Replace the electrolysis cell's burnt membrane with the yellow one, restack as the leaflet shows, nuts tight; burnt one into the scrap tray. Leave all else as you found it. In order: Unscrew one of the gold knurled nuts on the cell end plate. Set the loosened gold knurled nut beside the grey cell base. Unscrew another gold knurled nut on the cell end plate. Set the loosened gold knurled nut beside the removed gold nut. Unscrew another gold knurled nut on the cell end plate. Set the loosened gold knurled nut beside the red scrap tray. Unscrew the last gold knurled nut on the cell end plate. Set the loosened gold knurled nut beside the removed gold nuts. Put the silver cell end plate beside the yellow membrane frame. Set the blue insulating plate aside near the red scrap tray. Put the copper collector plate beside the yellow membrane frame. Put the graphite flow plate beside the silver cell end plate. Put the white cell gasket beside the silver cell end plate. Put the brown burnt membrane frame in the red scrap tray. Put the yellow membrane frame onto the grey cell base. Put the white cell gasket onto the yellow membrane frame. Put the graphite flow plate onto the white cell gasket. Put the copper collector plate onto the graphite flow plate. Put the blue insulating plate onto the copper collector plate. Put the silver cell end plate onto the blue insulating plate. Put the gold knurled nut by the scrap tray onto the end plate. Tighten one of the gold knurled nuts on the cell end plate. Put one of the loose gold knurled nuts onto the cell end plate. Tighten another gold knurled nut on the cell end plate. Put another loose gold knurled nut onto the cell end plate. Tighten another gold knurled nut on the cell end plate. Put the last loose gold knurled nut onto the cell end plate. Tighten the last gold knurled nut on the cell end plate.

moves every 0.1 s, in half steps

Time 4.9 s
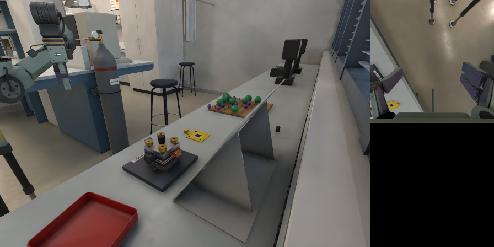C525 R385542425500600500441500581120e345507502

hold
B501501498
B504503492
B508506484
B512510476
B516513469
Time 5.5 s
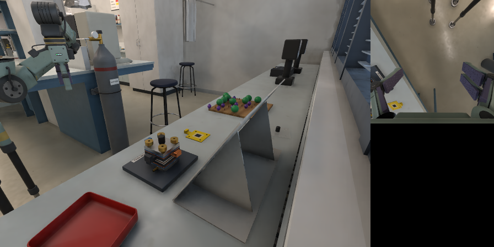C525 R388542424500600500444500583120e351507503

B520516462
B524518455
B527520449
B530522443
B533524437
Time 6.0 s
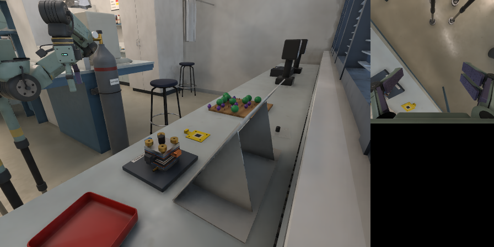C525 R398542420500600500460500592120e375507504

B535525433
B538527429
B539528426
B540529423
B541529423
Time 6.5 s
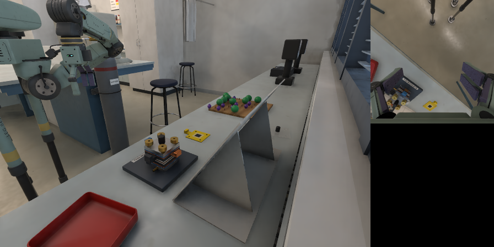C525 R411542409500600500486500599120e412507496

B543530420
B543530420
B543530419
B542530421
B539528426
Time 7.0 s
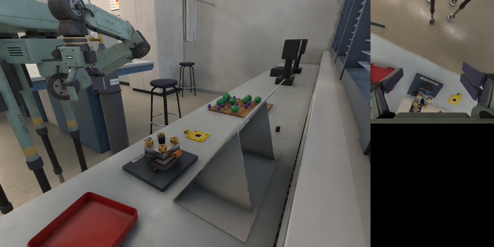C525 R422542394500600500517500599120e449507476

B538527427
B537526430
B534525436
B531523440
B528521445
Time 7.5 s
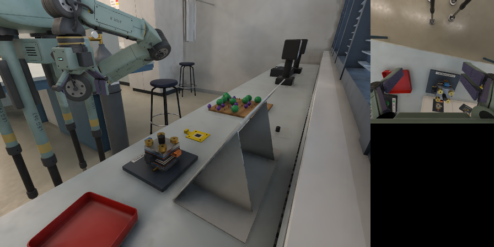C525 R428542379500600500541500591120e475507451

B525519453
B522517459
B518514465
B514511472
B510508480
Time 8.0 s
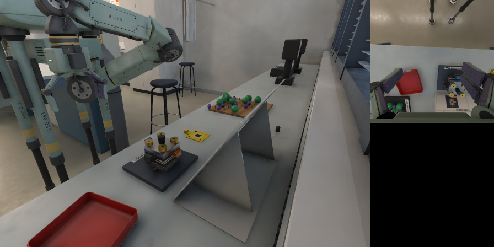C525 R429542369500600500555500584120e486507434

B505504489
hold
hold
hold
hold
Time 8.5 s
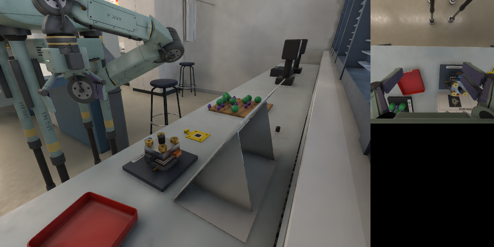C525 R429542368500600500556500583120e487507432

R512500501500498500494
R529500501500494500469
R564500499500486500500
R595500498500480500460e501520558
R617500499500476500460e491506574
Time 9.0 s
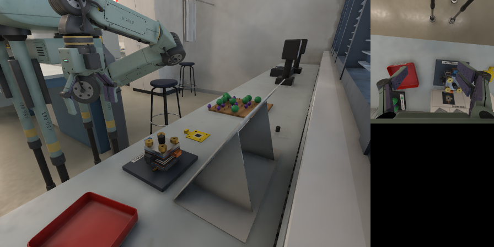C525 R442542368500600500548500588101e488511440

R626502499500476500460e481490574
R624510498500476498460e487500556
R607526498500478498460e499518533
R578554500499484498460e502528525
R543572500499490498465e493506529
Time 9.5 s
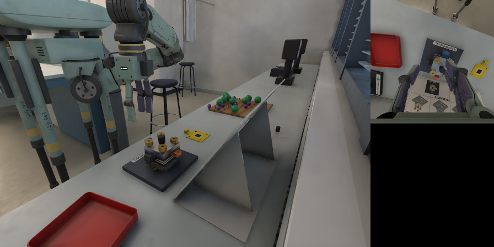C525 R471549368499600500530500596055e486514453

R516560500e491496521
R506538499e498502510
R500520500
hold
R500502500
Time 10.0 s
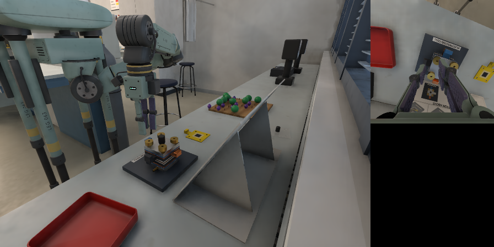C525 R473559368500600500528500596029e486514456

hold
hold
hold
R500500510500498500500
R500502518
R502516517500498500500
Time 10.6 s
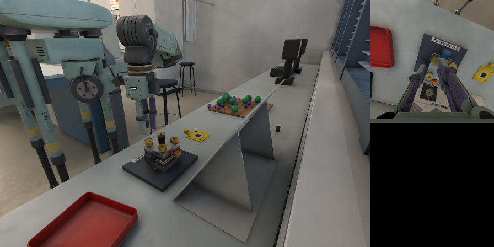C525 R473559370500600500527500596029e485515458

R501530513500498500500
R501540506
R501542502
R500536500
R500526500
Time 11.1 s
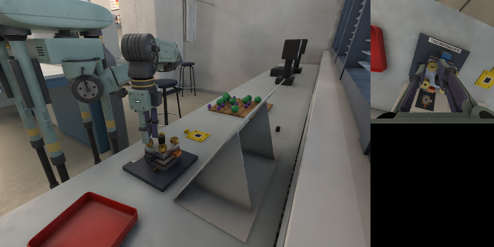C525 R474569372500600500526500597029e486520460

R500512500
R500504500
hold
R500500500500500500488
hold
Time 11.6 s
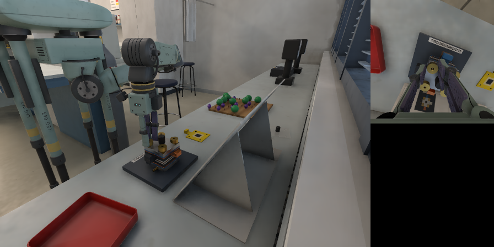C525 R474570372500600500526500597026e486521461

hold
hold
hold
hold
hold
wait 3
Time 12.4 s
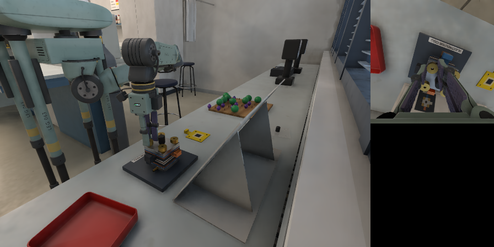C525 R474570372500600500526500596024e486521461

R500500500500450500500
R500500500500400500500
R500500500500382500500
R500500500500380500500e487470503
R500500500500384500500e494486501
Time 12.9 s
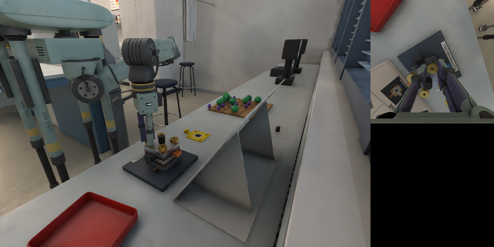C525 R474570372500600500447500585024e483513462

R500500500500384500500e500500500
R500500500500382500500e502504500
R500500500500384500500e499496498
R500500500500382500500e502504500
R500500500500382500500e500498500
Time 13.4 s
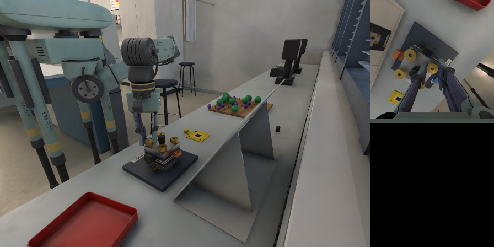C525 R474570372500600500400500491024e483513462

R500500500500382500500e500500498
R500500500500384500500e500500500
R500500500500382500500e500502500
R500500500500380500500e502504500
R500500500500380500500e500498502
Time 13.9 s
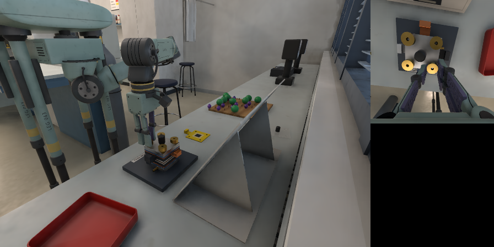C525 R473570372500600500465500406024e483513462

R500500500500382500500e502504500
R500500500500382500500e500500502
R500500500500400500510e504508501
R500500500500480500506
R502500500500570500500e517544496
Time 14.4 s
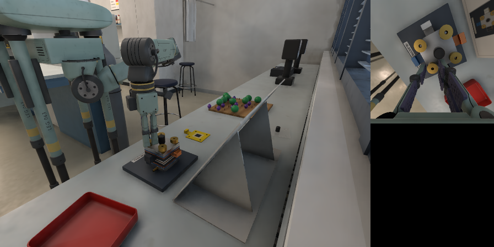C525 R473570372500600500543500410030e484515461

R502500500500610500500
R500500500500618500500
R500500500500616500500e507518497
R500500500500618500500e505514497
R500500500500618500500e500498502
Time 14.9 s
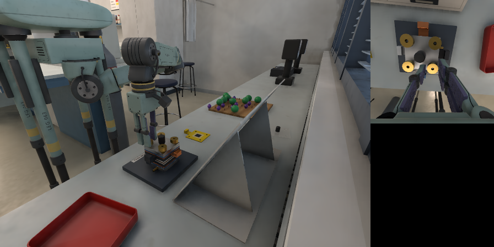C525 R474570372500600500440500420030e487524460

R500502498500618500500e500500498
R500500500500620500500e498494501
R501500496498620500500e502508499
R500500498500616500500e500498500
R500500500500618500500e502506500
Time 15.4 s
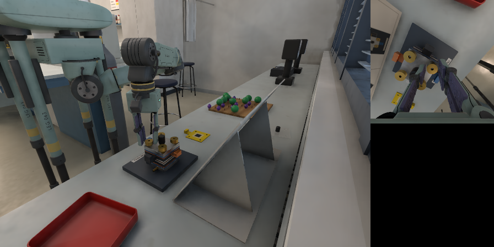C525 R474570372500600500402500519030e487524460

R500500500500616500500e500498502
R500500500500620500500e501502496
R500500500500618500500e498494500
R500500500500620500500e500502498
R500500500500618500500e500498502
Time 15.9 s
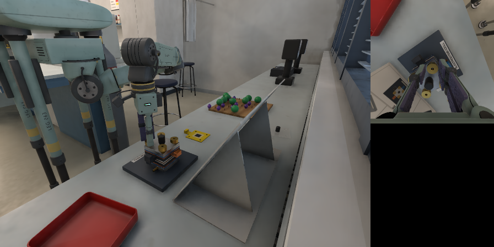C525 R474570372500600500473500596030e487524460

R498500500500604500491e500500498
R500500500500518500500
R500500500500430500500
R500500500500388500500
R500500500500382500500
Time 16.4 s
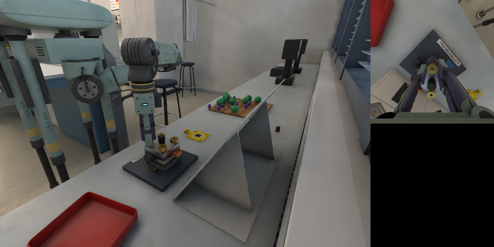C525 R474570372500600500468500595024e485518461

R500500500500382500500
R500500500500382500500e491478504
R500500500500380500500e500500502
R500500500500380500500e500500502
R500500500500380500500e502504500
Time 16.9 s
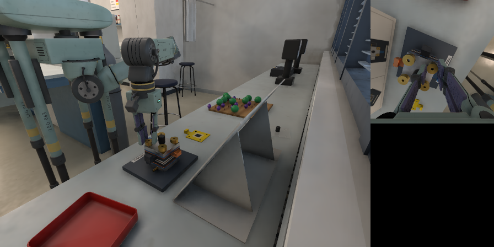C525 R474570372500600500401500512024e483512461

R500500502500382500500e500500502
R500500502500382500500e500502502
R500500502500382500500e496490501
R500500500500384500500e498496500
R500500500500380500500e499496498
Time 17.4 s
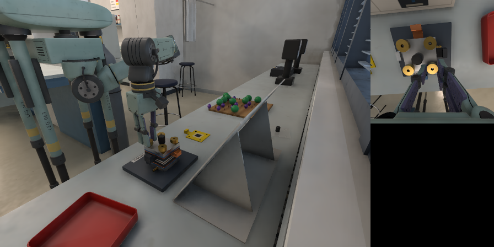C525 R474570372500600500445500417024e482512462

R500500500500382500500e500500500
R500500500500382500500e502504500
R500500500500382500500e500498500
R498500500500392500500e504508499
R500500500500430500500e506514499
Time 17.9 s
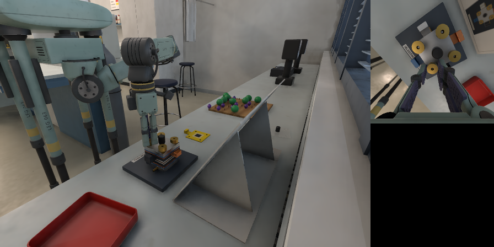C525 R474570372500600500549500413024e483512462

hold
hold
hold
R500500500500550500510
R500500500500600500505
